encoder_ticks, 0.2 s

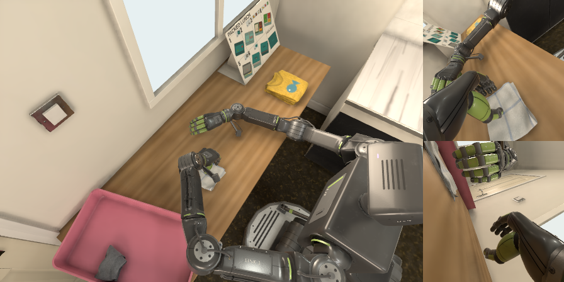R joints 54 16 -39 49 130 -46 -122, 691 -30 48, 66 57 -49, -10 71 69, 41, tips 15 19 125, 21 75 125, 4 75 125, -13 75 122, -28 77 109. L joints 96 32 -101 79 124 -59 -53, 517 74 52, -2 3 -100, 0 100 3, 43, tips 15 -18 124, 21 -75 125, 4 -76 125, -13 -76 121, -27 -78 110. Torso joints 285. Base. Camera 275 387 980, 30 -39 -87, -80 -60 -1
2658,2225,1605,2601,3529,1520,660,41,15,19,125,21,75,125,4,75,125,-13,75,122,-28,77,109,3135,2412,897,2952,3463,1371,1447,43,15,-18,124,21,-75,125,4,-76,125,-13,-76,121,-27,-78,110,285,0,0,2048

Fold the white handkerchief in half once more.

2658,2224,1605,2601,3529,1520,658,41,15,19,125,21,75,125,4,75,125,-13,75,122,-27,78,109,3105,2385,903,2935,3457,1401,1444,43,15,-18,124,21,-75,125,4,-75,126,-13,-76,121,-27,-77,110,285,0,0,2048
